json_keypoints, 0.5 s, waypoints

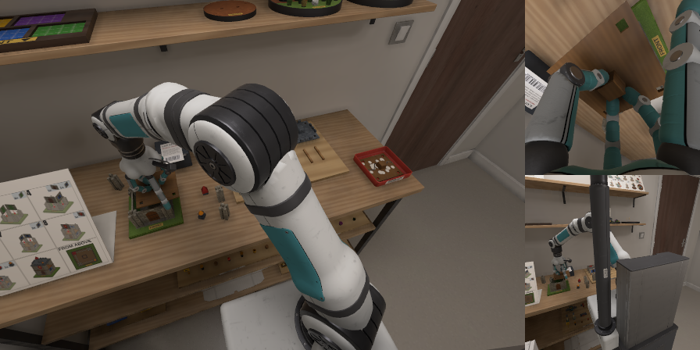R 558 345 139, 11 0 -99, -3 100 0, 26, tips 0 -21 146, 97 -32 142, 12 17 147, -12 17 146, -92 -30 144. Base. Head -18 49. Camera 16 166 716, 62 -20 -76, -30 -95 0
{"arm": {"points": [545.4, 344.3, 258.6, 558.8, 321.8, 139.3, 557.4, 367.6, 139.3], "thumb": [0.0, -21.0, 146.5], "index": [97.3, -31.7, 141.8], "middle": [12.0, 16.9, 146.8], "ring": [-12.0, 17.1, 146.3], "little": [-91.8, -30.1, 144.3]}, "base": [0.0, 0.0, 0.000], "head": [-0.309, 0.862]}

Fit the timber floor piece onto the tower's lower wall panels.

{"arm": {"points": [543.0, 383.4, 244.9, 556.3, 369.2, 125.5, 555.1, 400.1, 125.7], "thumb": [0.0, -14.5, 143.8], "index": [100.9, -32.8, 139.0], "middle": [10.6, 12.1, 144.9], "ring": [-10.1, 12.3, 144.3], "little": [-91.7, -30.1, 144.3]}, "base": [-0.2, -0.2, 0.000], "head": [-0.306, 0.861]}
